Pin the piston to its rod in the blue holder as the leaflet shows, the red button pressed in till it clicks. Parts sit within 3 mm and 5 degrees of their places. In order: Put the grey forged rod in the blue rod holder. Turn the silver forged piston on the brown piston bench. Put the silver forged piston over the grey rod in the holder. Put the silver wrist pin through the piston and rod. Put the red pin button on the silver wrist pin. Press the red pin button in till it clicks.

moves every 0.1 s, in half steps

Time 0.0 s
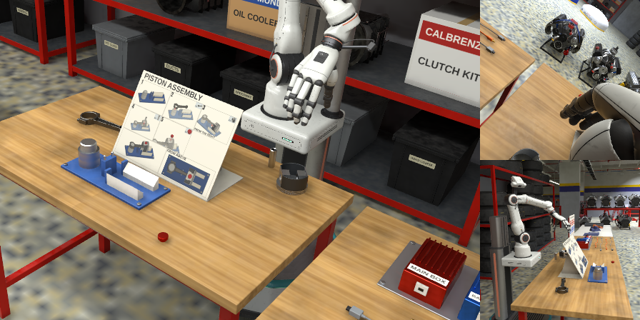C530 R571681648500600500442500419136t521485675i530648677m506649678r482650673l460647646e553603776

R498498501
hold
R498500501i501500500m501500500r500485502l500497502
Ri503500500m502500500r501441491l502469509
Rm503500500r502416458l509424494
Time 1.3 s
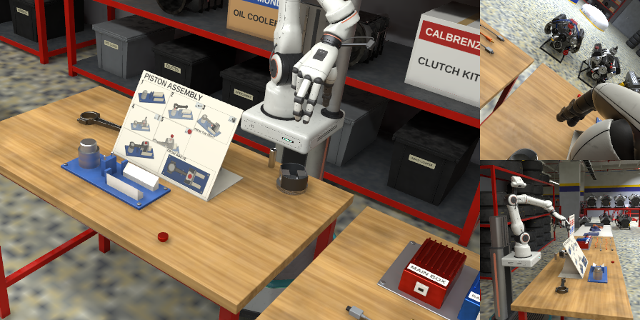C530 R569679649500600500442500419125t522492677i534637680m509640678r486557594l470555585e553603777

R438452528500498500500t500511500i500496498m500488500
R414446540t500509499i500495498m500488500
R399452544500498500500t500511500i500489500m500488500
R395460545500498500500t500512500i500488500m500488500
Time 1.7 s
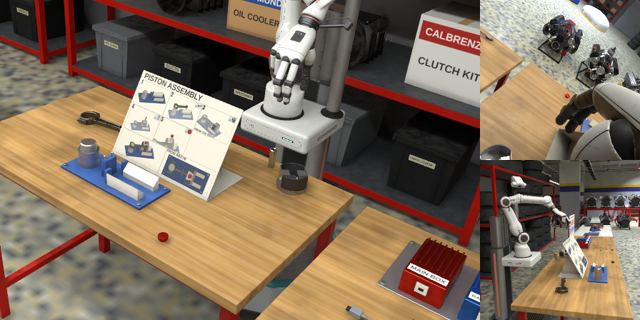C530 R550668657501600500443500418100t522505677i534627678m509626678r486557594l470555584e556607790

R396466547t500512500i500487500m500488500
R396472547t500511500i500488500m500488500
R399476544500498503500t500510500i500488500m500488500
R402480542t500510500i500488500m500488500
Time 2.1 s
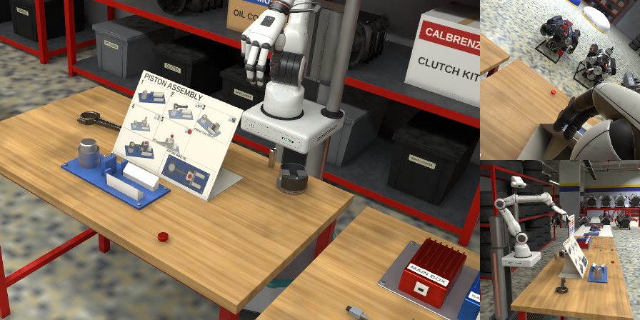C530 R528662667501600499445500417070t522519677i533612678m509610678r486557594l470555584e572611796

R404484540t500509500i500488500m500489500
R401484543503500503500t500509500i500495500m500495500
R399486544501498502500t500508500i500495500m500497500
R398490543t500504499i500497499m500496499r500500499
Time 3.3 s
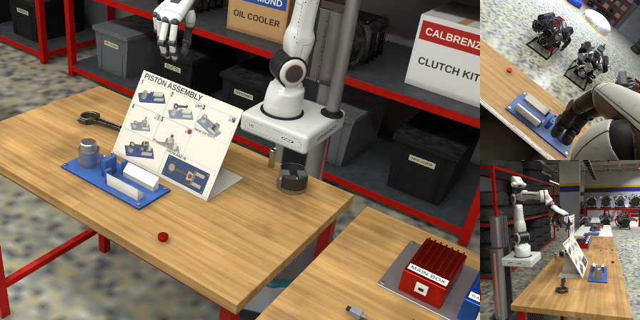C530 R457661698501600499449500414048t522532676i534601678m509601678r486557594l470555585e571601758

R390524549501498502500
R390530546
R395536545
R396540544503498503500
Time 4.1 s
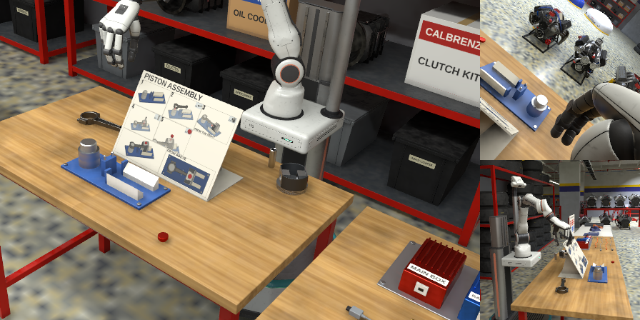C530 R412681718502600499452500412048t522532677i534601678m509601678r486557594l470555585e528606753

R421584534
R428592528500498503500
R439600524
R450606521
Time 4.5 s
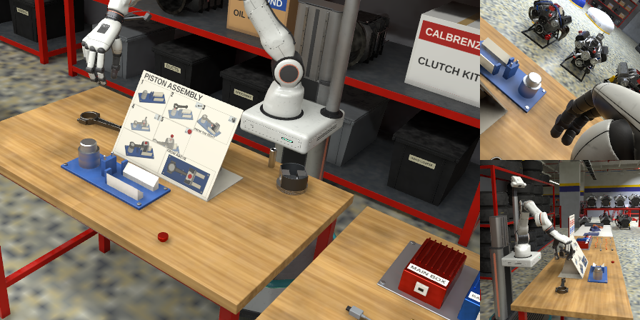C530 R396702725502600499453500412048t522532677i534601678m509601678r486557594l470555585e510615755

R460612515
R472616510
R484608506
R493592501
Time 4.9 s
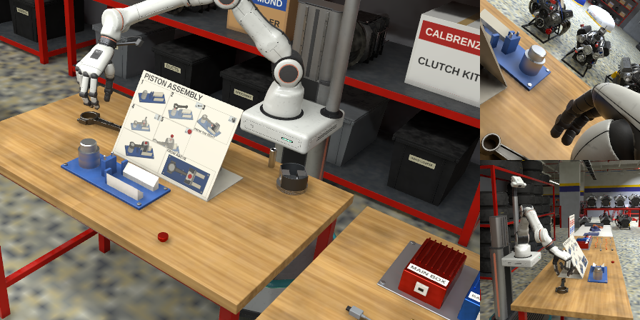C530 R390726728502600499453500412048t522532677i534601678m509601678r486557594l470555585e498625757

R499566496
R502542496
R505520496
R503506497
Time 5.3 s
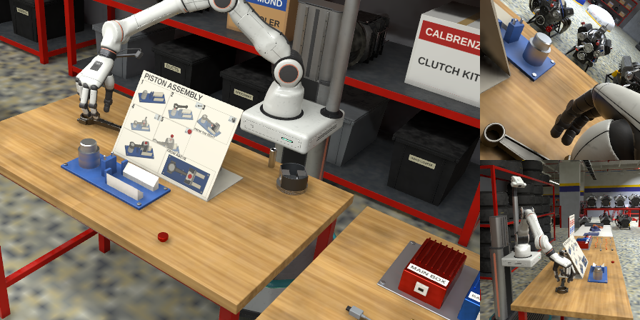C530 R390735728501600499452500412048t522532677i534601678m509601678r486557594l470555585e495628757

hold
hold
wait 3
R504496499
hold
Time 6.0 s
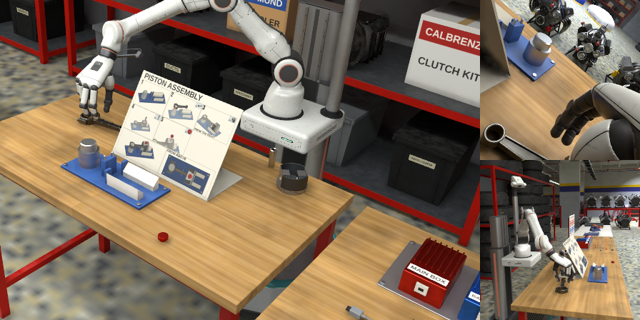C530 R390735727501600499453500412048t522532677i534601678m509601678r486557594l470555585e495628757

R504496499
hold
hold
R504486507501500502500
R503478513504500502500
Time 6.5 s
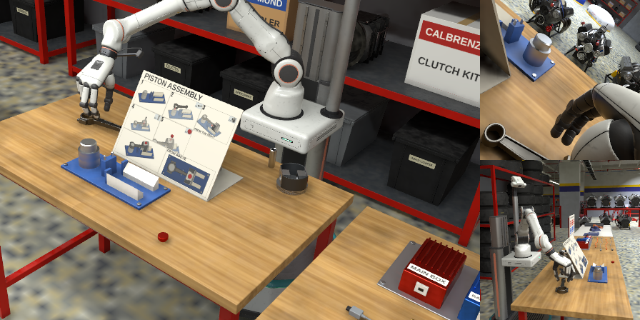C530 R390733728500600500452500412048t522532677i534601678m509601678r486557594l470555585e496627757

R503494513
R503516510501500502500
R502520506
hold
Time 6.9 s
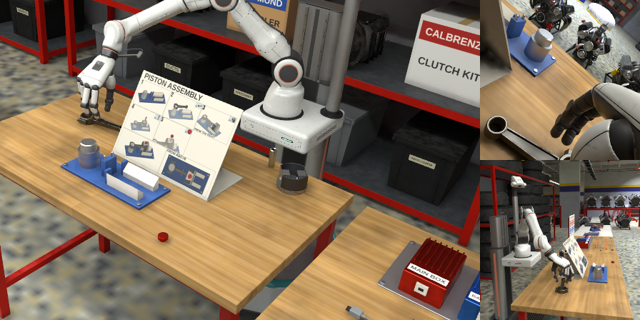C530 R390735730499600501452501412048t522532677i534601678m509601678r486557594l470555585e496627757

hold
R503496500
R503500500t500503500i500497500m500498500
R503512500t500505500i500495500m500495500
R503526500i500495500
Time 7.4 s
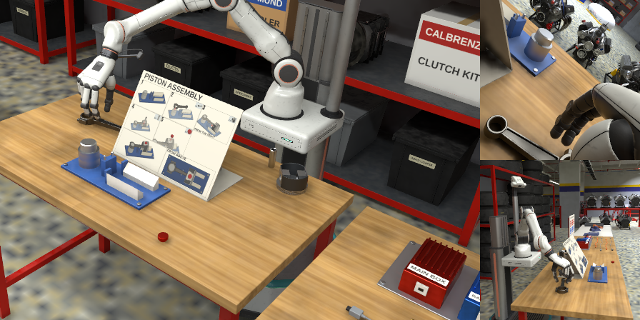C530 R390736730499600501452501412043t522534677i534598678m509599678r486557594l470555585e496628757

R503534500t500504500i500495500m500495500
R501532502t500504500i500495500m500495500
R503524500i500495500
R503514500t499504500i500495500m500495500
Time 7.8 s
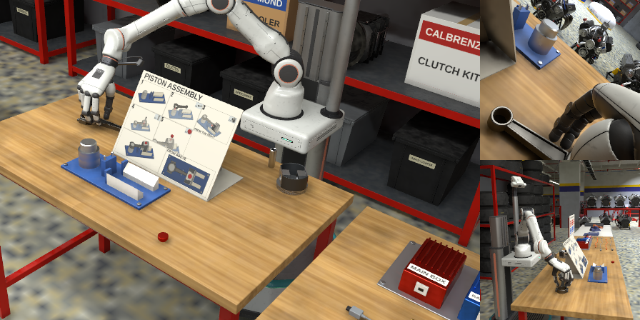C530 R390744730500600501452501412032t522539677i534592678m509593678r486557594l470555585e493630757

R502506499t499504500i500495500m500495500
Rt500504500i500495500
Rt500504500i500500499m500501500
Rt500504500i500501500
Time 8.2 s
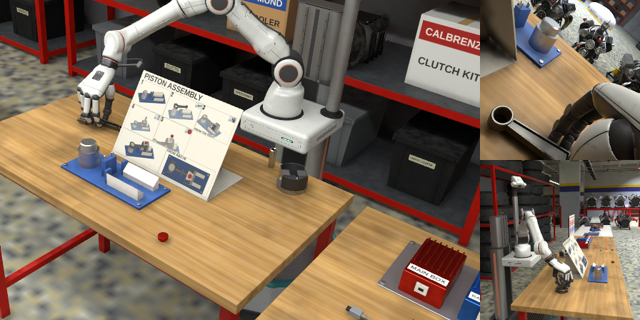C530 R390745730499600501452501412024t521543677i534588678m509590678r486557594l470555585e493631757

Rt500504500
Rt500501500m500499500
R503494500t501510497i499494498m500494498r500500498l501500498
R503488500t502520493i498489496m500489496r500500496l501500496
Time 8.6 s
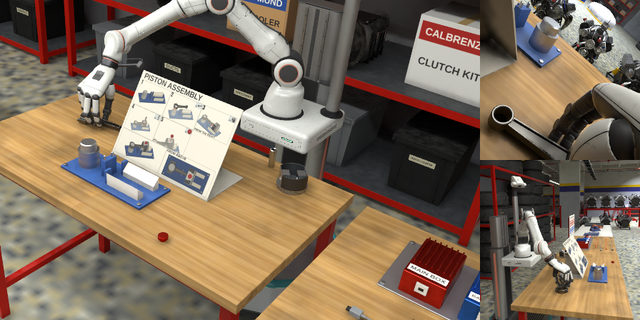C530 R390744730499600501452501412023t522546677i534589678m509591678r486557594l470555585e493631757

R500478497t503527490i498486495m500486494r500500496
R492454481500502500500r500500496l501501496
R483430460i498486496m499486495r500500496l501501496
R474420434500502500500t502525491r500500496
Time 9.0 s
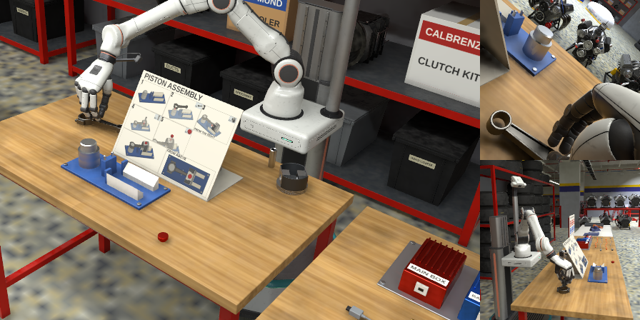C530 R388736726499600501452500412000t523565670i532579675m509579673r486557588l470556579e494629756

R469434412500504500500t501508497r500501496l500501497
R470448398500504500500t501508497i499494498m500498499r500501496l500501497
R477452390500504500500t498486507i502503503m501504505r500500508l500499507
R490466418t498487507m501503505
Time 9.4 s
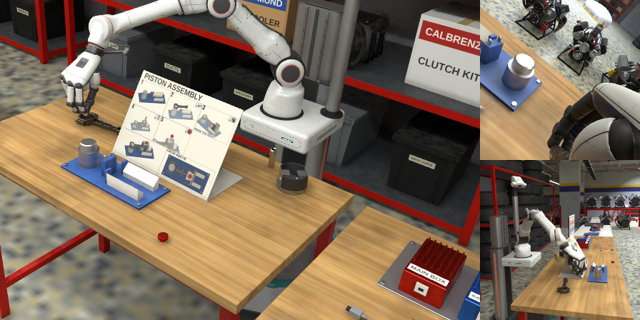C530 R381723705501600501449501414000t523564671i532580676m508578674r486557585l470557577e493631747

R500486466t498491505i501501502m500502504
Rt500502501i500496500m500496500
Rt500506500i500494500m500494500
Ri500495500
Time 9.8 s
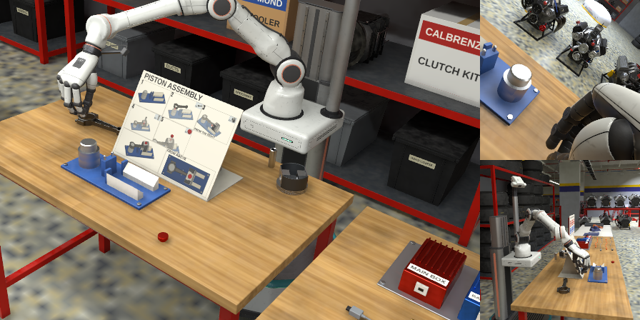C530 R381722700500600501449501414000t521557677i534578678m509577678r486557594l470556584e493631745

R503496500500500500500t500496500i500501500m500503500
R505492506t500489500i500509500m500510500
R508488516t500484500i500512500m500515500
R512494537t500482500i500514500m500517500
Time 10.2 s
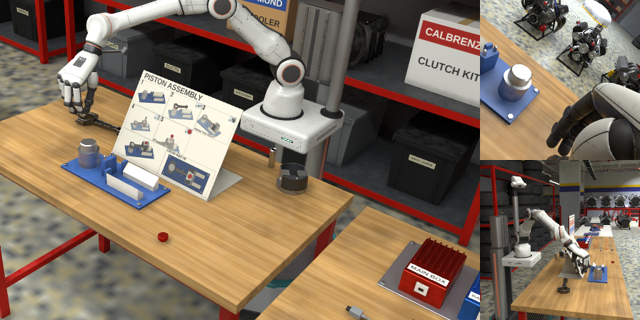C530 R381721702500600501449501414014t521549677i534584678m509585678r486557594l470556584e494630746

R516506551t500483500i500517500m500516500
R519520557m500511500
R517526556498500501500
R518528553
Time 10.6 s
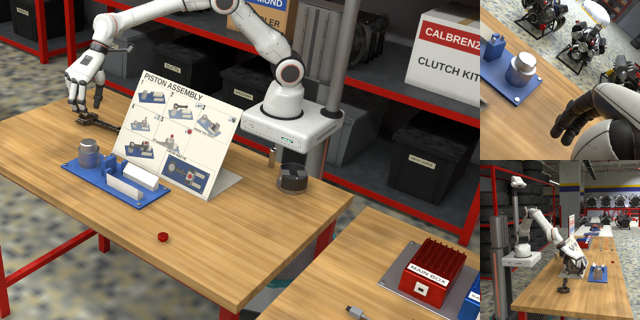C530 R384725713499600500449500414047t521533677i534601678m509601678r486557594l470556584e496628750

R518530553
R516532551
R517532549
R514526535
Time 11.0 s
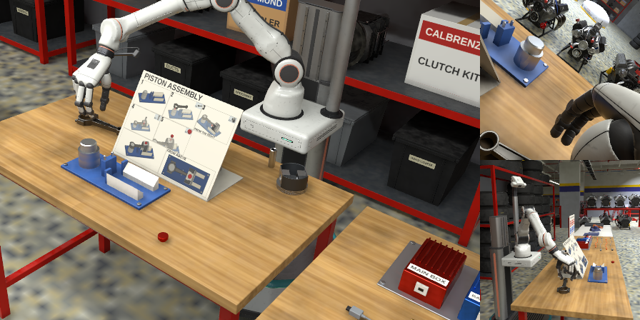C530 R388732724499600500449500414047t521532677i534601678m509601678r486557594l470556584e496627755

R509520524
R507510512
R504502505
hold
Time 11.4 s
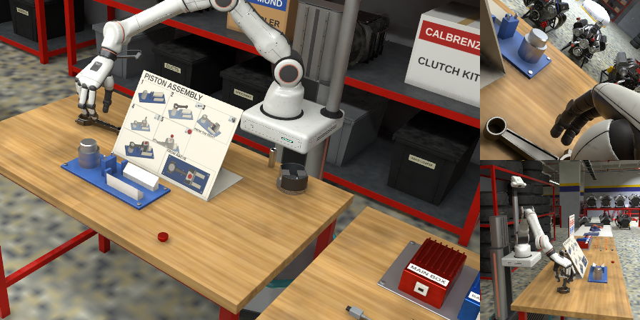C530 R389735728500600500449500414047t521532677i534601678m509601678r486557594l470556584e496627756

hold
R502512499t500504500i500498500m500497500
R502528499t500507500i500495500m500495500
R502536499500498500500i500495500m500495500
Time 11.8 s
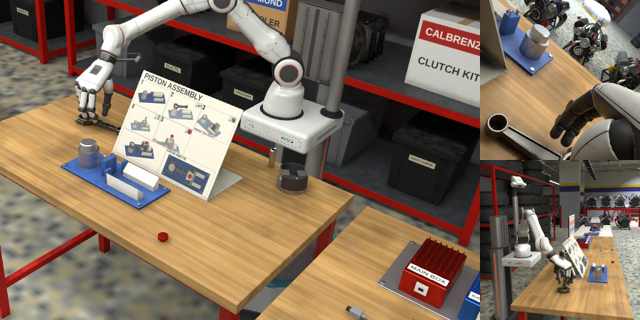C530 R388739728500600500449500414039t521537677i534598678m509597678r486557594l470556584e495629756

R502534499t500505500i500495500m500495500
R502524499t500504500i500495500m500495500
R503514500t500504500i500495500m500495500
R501504502t500504500i500495500m500495500
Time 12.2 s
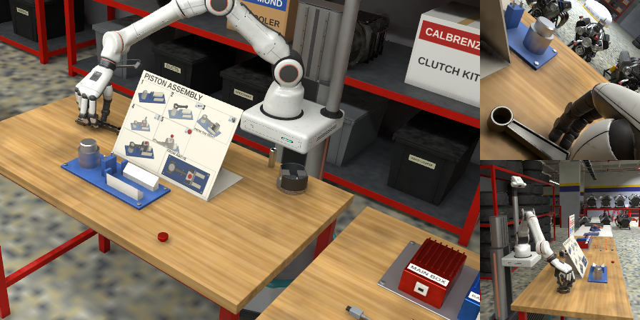C530 R388744727500600500450500414029t521541677i534592678m509592678r486557594l470556584e492631756

Rt500504500i500495500m500495500
Rt500504500i500495500m500495500
Rt500505500i500494500m500500499
Rt500501499i500499499m500498499
Rt501511496i499495498m499493497r500500498l500500499
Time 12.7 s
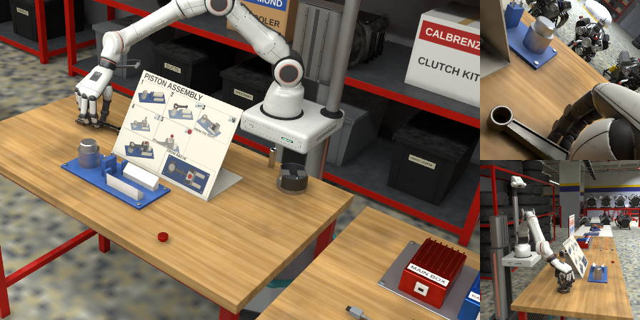C530 R388745727500600500450500414023t521544677i534587679m509590678r486557594l470556584e492631756

Rt502522493i498490496m499488496r500500496l500500496
Rt503529490i497486495m499485494r500500496l501501496
Rr500500496l501501496
Rr500500496l501501497
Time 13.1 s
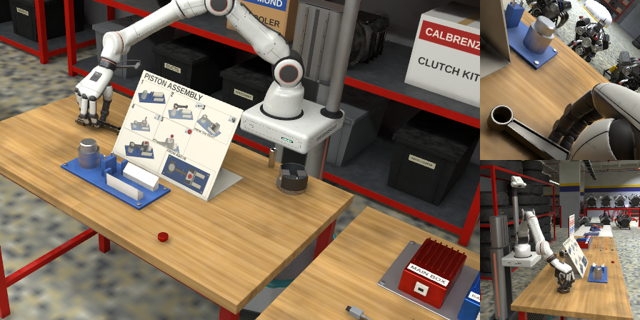C530 R388745727500600500450500414020t521546676i533587678m509588678r486557589l470557580e492631756

Ri498487496r500500496l501501497
Rr499501496l500501497
Rr499501496l500501497
hold
